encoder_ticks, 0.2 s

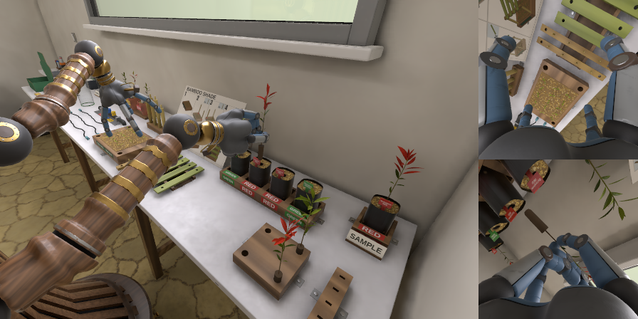R joints -58 -27 52 126 -11 -41 27, 677 -345 259, 95 -10 -30, 31 6 95, 0, tips 0 35 115, 9 0 178, 0 -7 140, -10 0 178. L joints -89 40 109 135 -27 -100 32, 519 204 188, 33 -3 -95, -31 -95 -8, 195, tips 0 110 179, 110 0 179, 0 -110 179, -110 0 179. Torso joints 516. Base. Camera 150 -721 561, 64 56 -53, 67 -74 2
1390,1742,2641,3477,1927,1586,2359,0,0,35,115,9,0,178,0,-7,140,-10,0,178,1030,2505,3286,3581,1741,913,2409,195,0,110,179,110,0,179,0,-110,179,-110,0,179,516,0,0,2048

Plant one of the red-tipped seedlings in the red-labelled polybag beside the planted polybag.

1345,1779,2690,3420,1967,1671,2341,0,0,34,120,3,0,174,0,-11,133,-3,-1,174,1030,2505,3286,3582,1741,912,2408,195,0,110,179,110,0,179,0,-110,179,-110,0,179,515,0,0,2048
